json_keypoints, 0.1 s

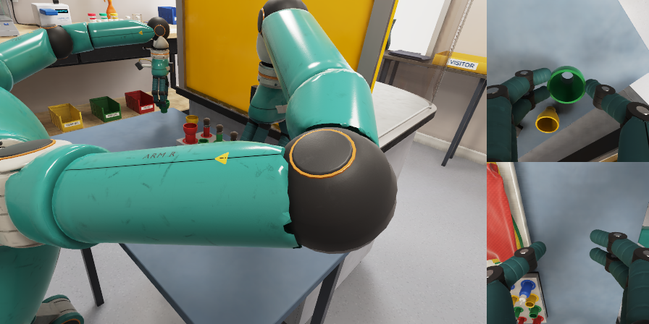R 424 -308 190, -1 0 -100, -100 2 1, 49, tips 0 -34 145, 12 33 147, -12 33 147. L 628 329 87, -1 -1 -100, 74 67 -1, 36, tips 0 27 145, 12 -26 147, -12 -27 147. Base. Camera 36 -594 470, 65 57 -50, 69 -72 7
{"right": {"points": [424.6, -308.2, 310.2, 458.5, -308.8, 190.0, 389.2, -307.6, 190.5], "thumb": [0.0, -33.7, 145.2], "index": [11.5, 32.5, 146.6], "middle": [-11.5, 32.9, 146.7]}, "left": {"points": [628.8, 329.4, 206.9, 649.1, 347.4, 86.6, 607.1, 309.6, 87.2], "thumb": [0.0, 27.0, 145.4], "index": [11.5, -26.1, 146.5], "middle": [-11.5, -27.1, 146.5]}, "base": [0.0, 0.0, 0.000]}

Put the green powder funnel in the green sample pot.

{"right": {"points": [424.6, -308.0, 310.3, 458.7, -308.6, 190.1, 388.8, -307.5, 190.6], "thumb": [0.0, -34.0, 145.2], "index": [11.5, 32.9, 146.7], "middle": [-11.5, 33.5, 146.8]}, "left": {"points": [623.9, 311.1, 224.9, 638.8, 324.1, 104.7, 607.4, 296.3, 105.1], "thumb": [0.0, 19.2, 143.2], "index": [11.5, -20.2, 145.4], "middle": [-11.5, -20.7, 145.0]}, "base": [0.0, -0.2, 0.000]}
